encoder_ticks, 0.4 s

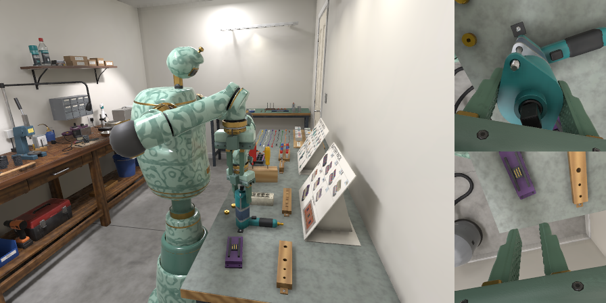R joints 126 87 -105 121 148 -130 -2, 330 -413 326, 0 0 -100, 100 -9 0, 22. L joints 83 -24 -102 70 111 -100 0, 323 -183 120, 5 6 -100, 80 -60 0, 58. Torso joints 422. Base. Camera 419 -1145 613, -15 94 -29, 99 14 -4
3476,3036,858,3427,3730,565,2025,22,2987,1778,887,2845,3314,911,2049,58,422,0,0,2048

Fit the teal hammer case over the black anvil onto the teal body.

3476,3035,858,3427,3730,565,2025,22,2984,1780,888,2842,3313,915,2043,68,422,0,0,2048
